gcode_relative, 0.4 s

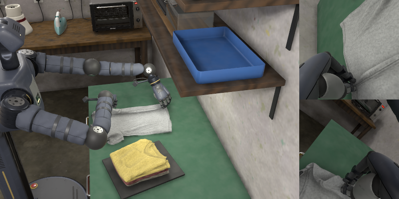R 444 114 847, 4 21 -98, 17 96 21, 2, tips 15 35 125, 19 52 126, 4 51 126, -12 47 122, -28 49 109. L 753 94 827, 27 14 -95, -21 97 8, 0, tips 14 -40 125, 20 -53 126, 4 -47 125, -13 -47 122, -28 -49 109. Base. Camera 387 -1309 1856, 17 81 -56, 98 -22 -2

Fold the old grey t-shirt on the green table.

T1 G91 G1 X1.2 Y28.8 Z-0.6 A-5.3 B0.7 C0.0 S0.0
T2 G91 G1 X0.0 Y0.0 Z0.0 A0.0 B0.0 C0.0 S0.2
